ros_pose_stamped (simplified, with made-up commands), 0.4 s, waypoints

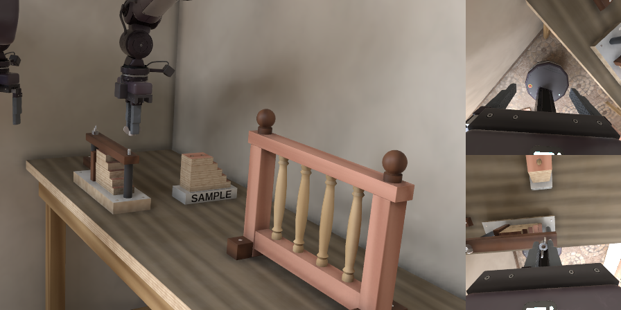R 370 -241 202, 0 1 -100, -42 -91 -1, 16. L 271 144 179, 0 -1 -100, 24 -97 1, 110. Base. Camera -825 -1274 540, 83 51 -24, 54 -84 7
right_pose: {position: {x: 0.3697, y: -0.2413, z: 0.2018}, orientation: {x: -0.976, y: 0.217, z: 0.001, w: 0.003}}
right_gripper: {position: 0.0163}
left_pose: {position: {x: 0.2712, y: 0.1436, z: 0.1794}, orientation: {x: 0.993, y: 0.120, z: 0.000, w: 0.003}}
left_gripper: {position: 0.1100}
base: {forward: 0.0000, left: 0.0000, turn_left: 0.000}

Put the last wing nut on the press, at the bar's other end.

right_pose: {position: {x: 0.3446, y: -0.2503, z: 0.2158}, orientation: {x: -0.976, y: 0.217, z: 0.005, w: 0.000}}
right_gripper: {position: 0.0000}
left_pose: {position: {x: 0.2715, y: 0.1442, z: 0.1793}, orientation: {x: 0.993, y: 0.120, z: 0.000, w: 0.003}}
base: {forward: -0.0003, left: 0.0002, turn_left: 0.000}
